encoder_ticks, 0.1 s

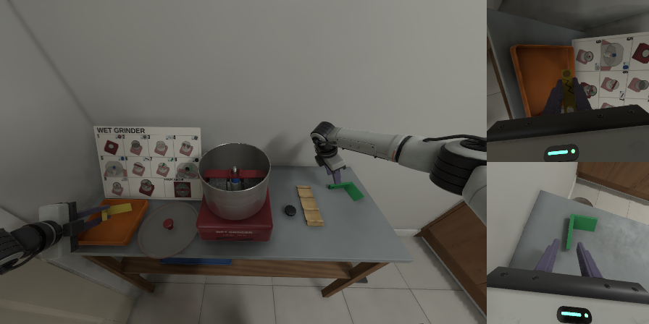R joints 82 41 -101 64 -116 86 -62, 564 -466 74, 0 -49 -87, -100 0 0, 44. L joints 17 81 -44 110 -147 28 142, 525 414 79, 74 -7 -67, 67 -4 74, 23. Torso joints 363. Base. Camera 153 -13 580, 74 -11 -66, -15 -99 0
2977,2520,902,2775,733,3021,1343,44,2237,2967,1548,3296,379,2365,3663,23,363,0,0,2048

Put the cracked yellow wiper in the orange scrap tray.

2946,2518,895,2743,722,2981,1336,32,2226,2934,1545,3260,358,2349,3655,9,363,0,0,2048
